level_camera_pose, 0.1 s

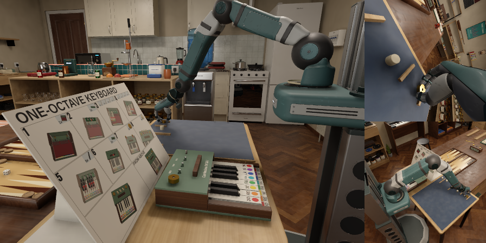R -100 314 1115, 5 92 38, -98 -1 17, 18, tips 15 29 124, 24 61 125, 6 62 125. Base. Camera 341, 0 28 96, 100 1 0
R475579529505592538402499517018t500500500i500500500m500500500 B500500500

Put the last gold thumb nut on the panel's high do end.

R475579529506592538402500517003t501517495i499491497m500492497
